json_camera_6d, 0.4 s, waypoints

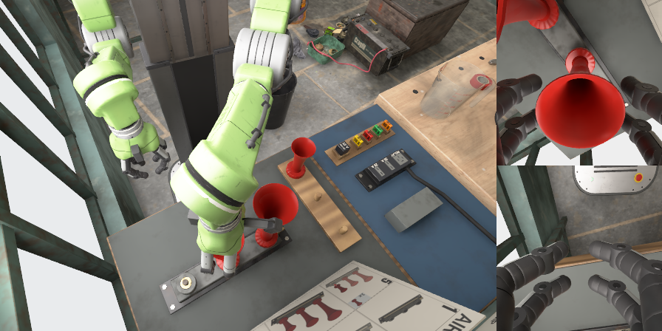R -237 1 679, -3 50 87, 93 -30 20, 17, tips 18 -17 146, 18 17 146, -18 16 146, -18 -16 146. L -44 143 529, -3 50 87, -12 86 -50, 70, tips 19 45 146, 18 -42 146, -18 -42 146, -18 42 147. Base. Camera 715, 3 -50 -86
{"right": {"position": [-0.237, 0.001, 0.679], "rotation": [-0.360, -0.813, 0.458, 0.933, -0.300, 0.201], "gripper": 0.017, "thumb": [0.018, -0.017, 0.146], "index": [0.018, 0.017, 0.146], "middle": [-0.018, 0.016, 0.146], "ring": [-0.018, -0.016, 0.146]}, "left": {"position": [-0.044, 0.143, 0.529], "rotation": [0.992, 0.120, -0.036, -0.122, 0.859, -0.497], "gripper": 0.070, "thumb": [0.019, 0.045, 0.146], "index": [0.018, -0.042, 0.146], "middle": [-0.018, -0.042, 0.146], "ring": [-0.018, 0.042, 0.147]}, "base": [0.000, 0.000, 0.000]}

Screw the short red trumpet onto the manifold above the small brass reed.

{"right": {"position": [-0.237, 0.001, 0.679], "rotation": [-0.360, -0.813, 0.459, 0.933, -0.299, 0.201], "gripper": 0.017, "thumb": [0.018, -0.016, 0.147], "index": [0.018, 0.017, 0.146], "middle": [-0.018, 0.016, 0.146], "ring": [-0.018, -0.016, 0.146]}, "left": {"position": [-0.043, 0.122, 0.497], "rotation": [0.997, 0.075, -0.009, -0.069, 0.864, -0.498], "gripper": 0.074, "thumb": [0.019, 0.045, 0.146], "index": [0.018, -0.045, 0.146], "middle": [-0.018, -0.044, 0.146], "ring": [-0.018, 0.045, 0.147]}, "base": [0.000, 0.000, 0.000]}
